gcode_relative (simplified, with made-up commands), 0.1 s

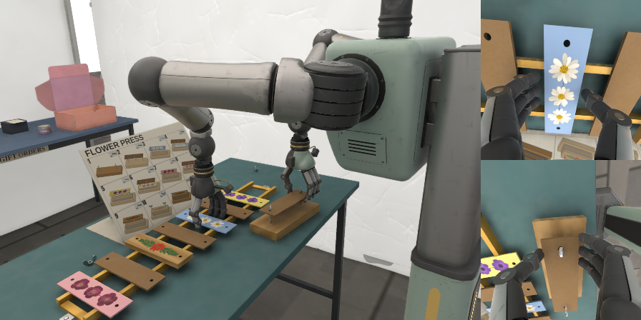R 343 -112 74, -2 1 -100, -100 1 2, 53, tips 0 -36 145, 23 35 147, 0 35 147, -23 35 147. L 513 140 32, 1 -2 -100, -11 99 -2, 66, tips 0 43 145, 23 -41 147, 0 -41 147, -23 -41 147. Base. Camera -225 821 554, 62 -71 -32, -76 -65 -3

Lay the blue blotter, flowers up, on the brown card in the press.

T1 G91 G1 X-0.3 Y-0.3 Z-5.9 A0.0 B0.0 C0.0 S38.0
T2 G91 G1 X0.0 Y0.0 Z0.0 A0.0 B0.0 C0.0 S66.4
